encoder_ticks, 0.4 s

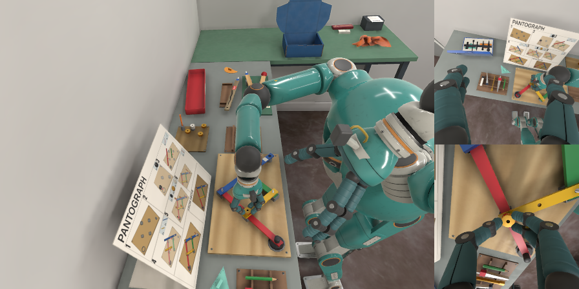R joints 115 11 -73 71 89 -91 -115, 445 160 60, 0 0 -100, -95 -32 0, 14, tips 0 -16 146, 12 16 146, -12 16 146. L joints 89 132 -19 116 -59 82 -55, 378 376 435, 68 -2 -74, 3 -100 6, 126, tips 0 75 145, 12 -74 147, -12 -74 147. Torso joints 408. Base. Camera 504 652 809, 3 -73 -68, -100 2 -6
3360,2176,1215,2858,3062,1014,744,14,0,-16,146,12,16,146,-12,16,146,3064,3552,1831,3368,1372,2982,1417,126,0,75,145,12,-74,147,-12,-74,147,408,0,0,2048

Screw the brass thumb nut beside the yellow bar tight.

3357,2182,1215,2868,3061,1016,1368,0,0,-6,142,12,9,144,-12,10,144,3064,3552,1830,3368,1372,2981,1417,126,0,75,145,12,-74,147,-12,-74,147,408,0,0,2048
